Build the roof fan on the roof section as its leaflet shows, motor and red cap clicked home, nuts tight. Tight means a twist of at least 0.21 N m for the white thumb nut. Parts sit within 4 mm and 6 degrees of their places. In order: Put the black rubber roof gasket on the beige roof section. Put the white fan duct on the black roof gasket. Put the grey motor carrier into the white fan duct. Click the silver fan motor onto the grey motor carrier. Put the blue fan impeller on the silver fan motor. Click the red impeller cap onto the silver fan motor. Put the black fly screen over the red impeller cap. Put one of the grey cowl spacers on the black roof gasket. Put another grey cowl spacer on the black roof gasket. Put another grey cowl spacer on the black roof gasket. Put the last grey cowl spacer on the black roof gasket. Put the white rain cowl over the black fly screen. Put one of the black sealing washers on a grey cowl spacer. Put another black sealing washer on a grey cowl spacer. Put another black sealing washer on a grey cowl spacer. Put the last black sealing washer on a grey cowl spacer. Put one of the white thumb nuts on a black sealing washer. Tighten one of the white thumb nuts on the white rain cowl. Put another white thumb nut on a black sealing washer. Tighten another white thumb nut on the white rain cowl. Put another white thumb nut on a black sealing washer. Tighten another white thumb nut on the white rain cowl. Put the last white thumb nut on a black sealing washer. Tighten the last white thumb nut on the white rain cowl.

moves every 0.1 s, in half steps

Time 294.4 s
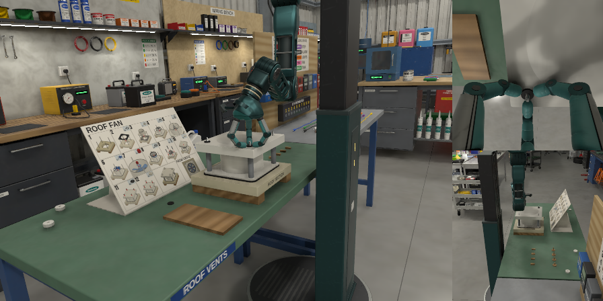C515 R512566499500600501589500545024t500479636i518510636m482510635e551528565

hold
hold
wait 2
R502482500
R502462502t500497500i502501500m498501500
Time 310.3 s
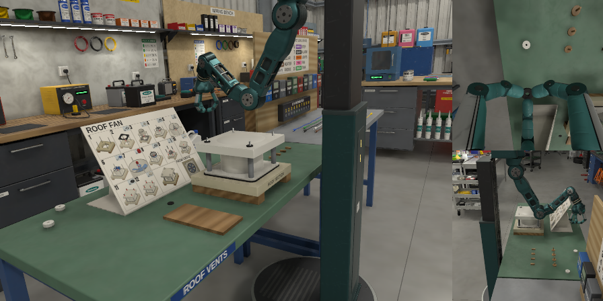C515 R470556636501600500545500411016t500484636i514508636m486508636e524538593

B453500499
B445500499
B440500499
B438500499
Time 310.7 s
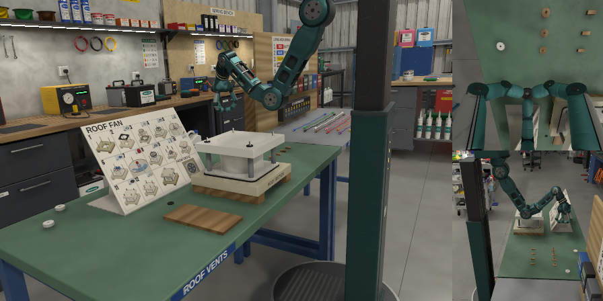C515 R494555622500600500545500411016t500484636i514508636m486508636e544538581

B439500500
B443500500
B449500500
B458500499
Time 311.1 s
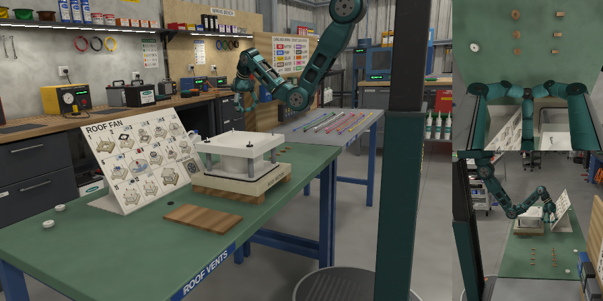C515 R516555610500600501545501411016t500484636i514508636m486508636e566538568

B470500500
B483500500
hold
hold
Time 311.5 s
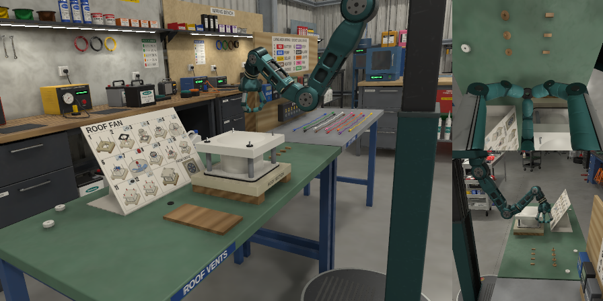C515 R521555606500600501545501411016t500484636i514508636m486508636e573538564

hold
Rt500504498i494498496m507497495
Ri494498496m507497495
Ri494498496m507497495
